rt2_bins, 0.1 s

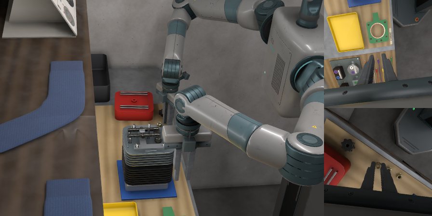R 415 -287 55, -1 -2 -100, -43 90 -1, 16. L 495 336 341, 0 0 -100, -100 0 0, 22. Base. Camera 796 1455 1394, -16 -80 -58, -99 15 6

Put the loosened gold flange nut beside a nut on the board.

0 128 128 125 128 128 128 255 128 128 128 128 128 128 212 128 128 128
